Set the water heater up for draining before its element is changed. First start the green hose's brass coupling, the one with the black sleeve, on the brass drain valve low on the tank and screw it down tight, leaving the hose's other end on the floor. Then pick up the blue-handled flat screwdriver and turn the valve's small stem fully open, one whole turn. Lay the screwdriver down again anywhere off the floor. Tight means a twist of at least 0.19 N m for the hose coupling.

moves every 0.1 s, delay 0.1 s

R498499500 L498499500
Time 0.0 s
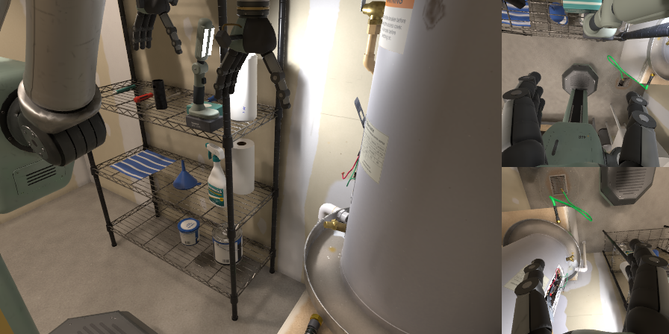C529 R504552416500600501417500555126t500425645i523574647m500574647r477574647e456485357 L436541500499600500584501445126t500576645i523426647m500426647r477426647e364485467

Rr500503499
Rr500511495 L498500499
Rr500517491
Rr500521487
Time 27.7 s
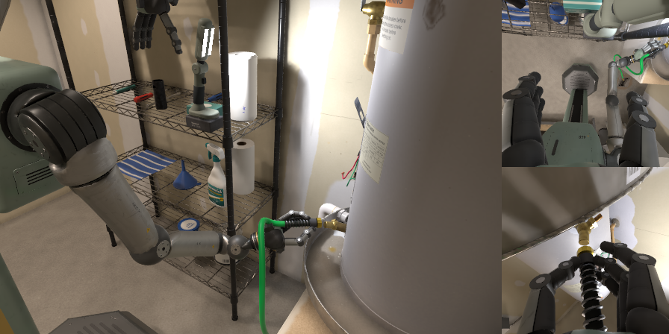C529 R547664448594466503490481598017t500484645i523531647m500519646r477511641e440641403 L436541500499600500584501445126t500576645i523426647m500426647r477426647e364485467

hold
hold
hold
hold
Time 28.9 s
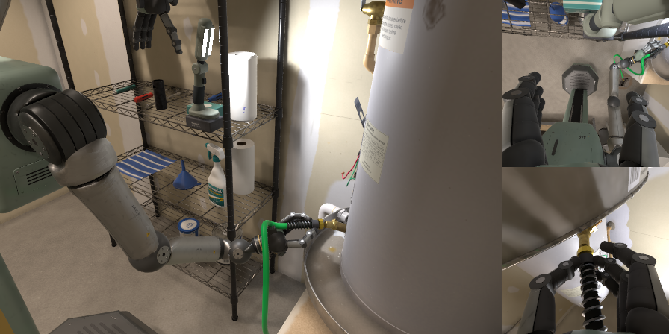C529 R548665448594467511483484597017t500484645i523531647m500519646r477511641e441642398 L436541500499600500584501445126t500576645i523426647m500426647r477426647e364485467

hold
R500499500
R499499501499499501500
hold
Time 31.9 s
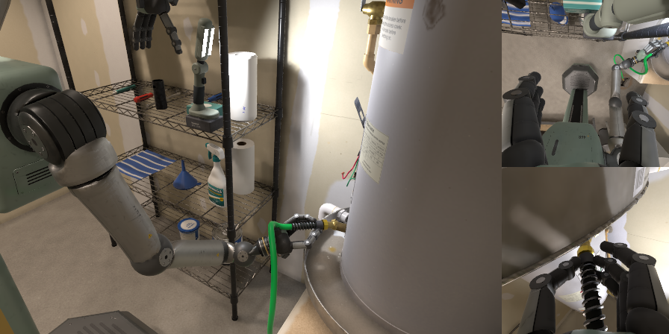C529 R551666448594468514480485597016t500485644i523531647m500519647r477511642e443642395 L436541500499600500584501445126t500576645i523426647m500426647r477426647e364485467

hold
R501499500500501500500
R501499501506501501500
R501499502512500502500
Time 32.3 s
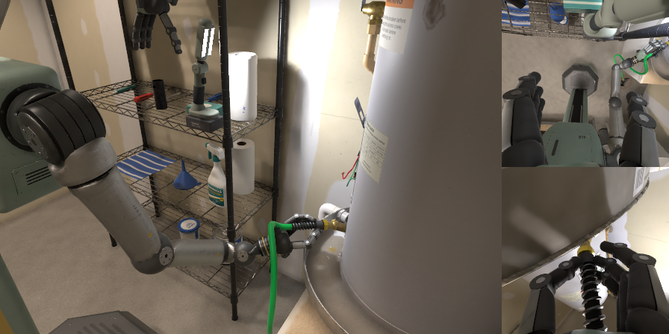C529 R551666448594468513481483597016t500485644i523531647m500519647r477511642e443641396 L436541500499600500584501445126t500576645i523426647m500426647r477426647e364485467

R501499502515500502500
R501498502515501502500
R500498502514501503500
R501498502515500503500
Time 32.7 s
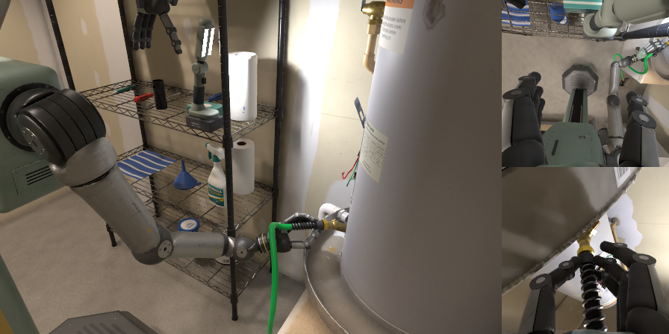C529 R551666449595468505482462591016t500485644i523531647m500519647r477511642e441641403 L436541500499600500584501445126t500576645i523426647m500426647r477426647e364485467

R501498502515500502500
R501498502515501502500
R500498502515501503500
R500497502515500503500
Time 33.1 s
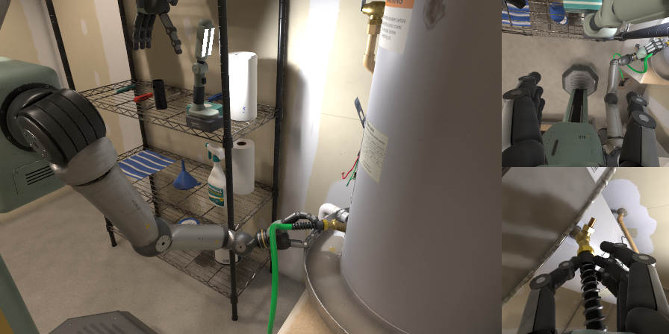C529 R551665449596471498484442580016t500485644i523531647m500519647r477511642e440640408 L436541500499600500584501445126t500576645i523426647m500426647r477426647e364485467

R501497501515500502500
R501497501514500502500
R501497501508500501500
hold
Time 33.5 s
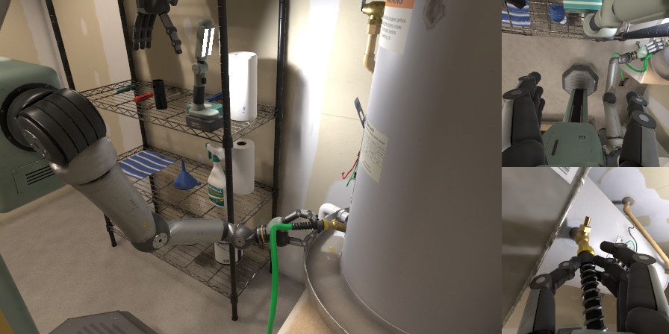C529 R551665450596475492486426566016t500485644i523531647m500519647r477511642e437640412 L436541500499600500584501445126t500576645i523426647m500426647r477426647e364485467

R501498500
hold
hold
R501498500500500500500
R501497500506500501500
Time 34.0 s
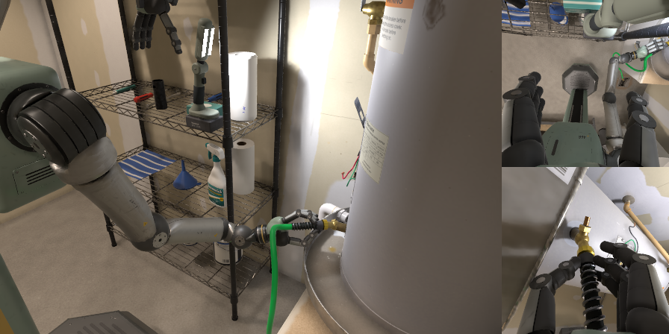C529 R551665450596475492486425565016t500485644i523531647m500519647r477511642e437639412 L436541500499600500584501445126t500576645i523426647m500426647r477426647e364485467

R501497501512500502500
R501496501516500503500
R501496502517500503500
R501496501517501502500
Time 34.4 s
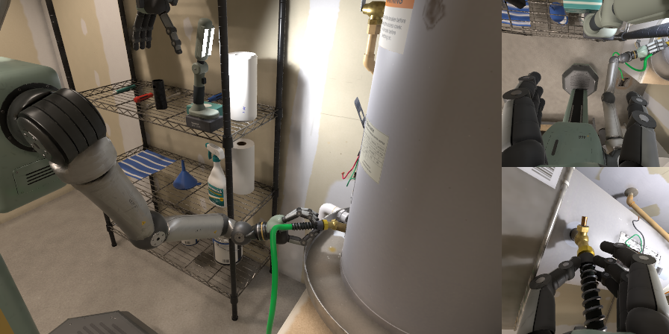C529 R551665450597479488488416552016t500485644i523531647m500519647r477511642e435639414 L436541500499600500584501445126t500576645i523426647m500426647r477426647e364485467

R501496501518501502500
R501496501517500503500
R501495501517500503500
R501495501517500502500
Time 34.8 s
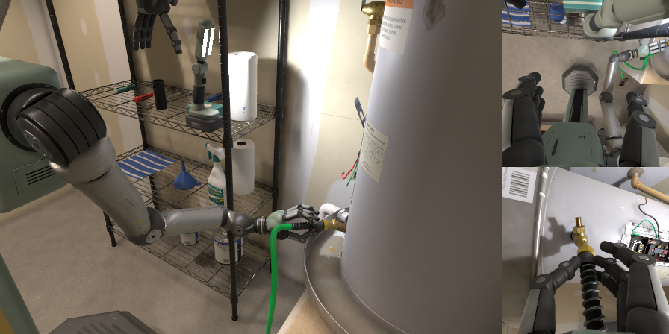C529 R551664451597487482492405529016t500485644i523531647m500519647r477511642e432639417 L436541500499600500584501445126t500576645i523426647m500426647r477426647e364485467

R501495501518500502500
R501495500518500503500
R501495500518500503500
R501495500518500502500
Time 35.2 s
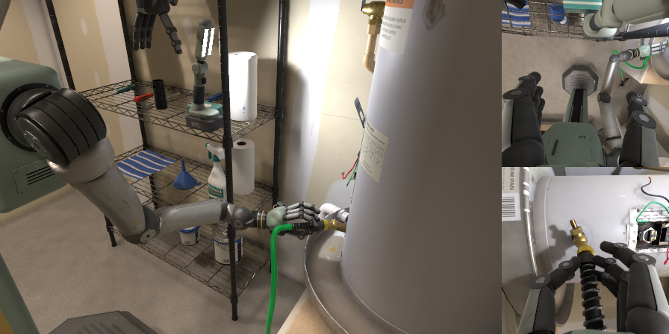C529 R551664451598495479496400503016t500485644i523531647m500519647r477511642e429639418 L436541500499600500584501445126t500576645i523426647m500426647r477426647e364485467

R501495500517500502500
R501494500518501502500
R501494499518501502500
R501494499517500502500e498501497
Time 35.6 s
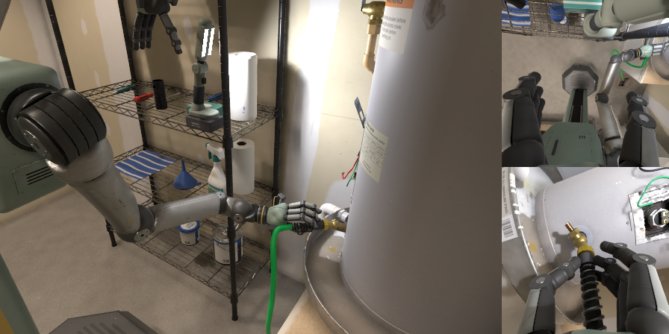C529 R551663451597505478500403476016t500484644i523531647m500519647r477511642e425638420 L436541500499600500584501445126t500576645i523426647m500426647r477426647e364485467

R501494499518500502500e501502494
R501494499518500502500
R501494499517500502500e499502496
R501494499517500502500
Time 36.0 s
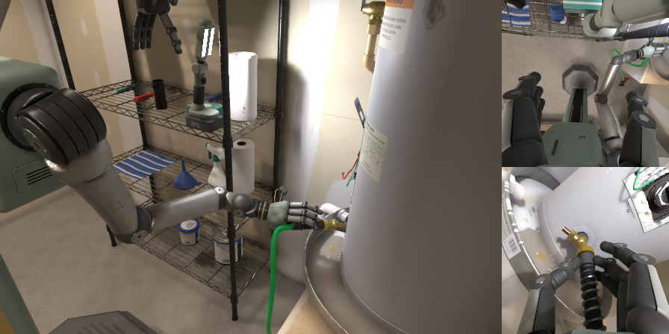C529 R551662451597514480503412452016t500484644i523531647m500518647r477511642e423639419 L436541500499600500584501445126t500576645i523426647m500426647r477426647e364485467

R501494498518501502500e499502495
R501494498519501502500
R501494498518500502500e499502494
R501494498518500502500
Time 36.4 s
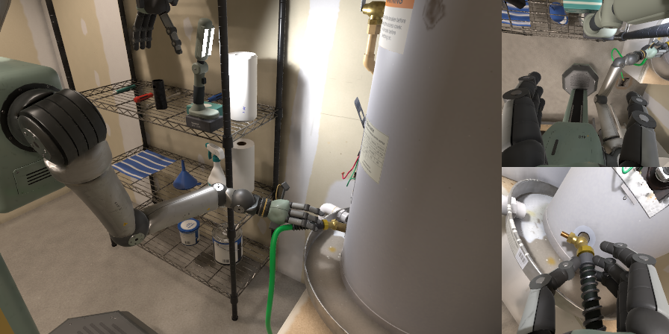C529 R551662451596523484505428431016t500484644i523531647m500518646r477511642e422640417 L436541500499600500584501445126t500576645i523426647m500426647r477426647e364485467

R501494498518501501500e499502494
R501495497518501501500
R501495497518500502500e499502492
R501494497518500502500
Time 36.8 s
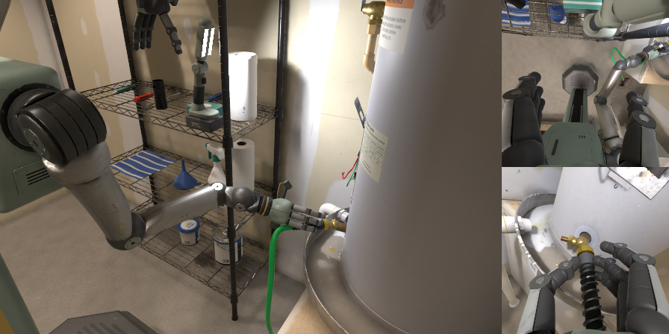C529 R551661450595529490507449414016t500484644i523531647m500518646r477511642e421641415 L436541500499600500584501445126t500576645i523426647m500426647r477426647e364485467

R501495497517501502500e499503492
R501495498512501501500
hold
R500496499502500499500
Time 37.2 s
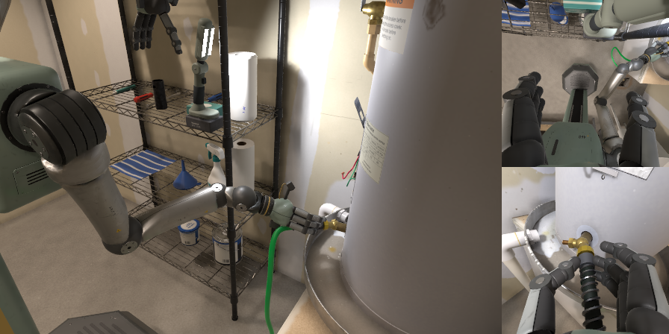C529 R551661450594535496508469405016t500484645i523531647m500518646r477511642e420642412 L436541500499600500584501445126t500576645i523426647m500426647r477426647e364485467

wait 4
R499496498
hold
R498496498
hold
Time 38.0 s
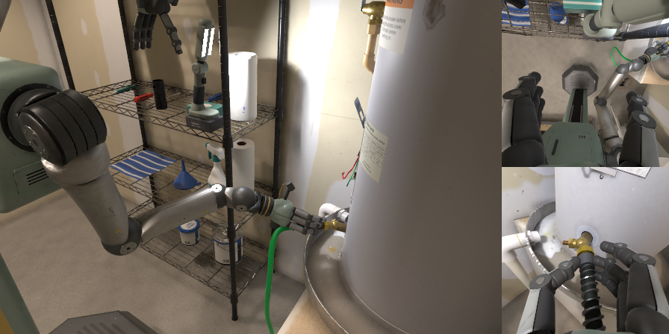C529 R551661450594534497508471405016t500484645i523531647m500518646r477511642e419642411 L436541500499600500584501445126t500576645i523426647m500426647r477426647e364485467

R497496498e503501494
Re505502491
R498497499499500500500e501500501
hold
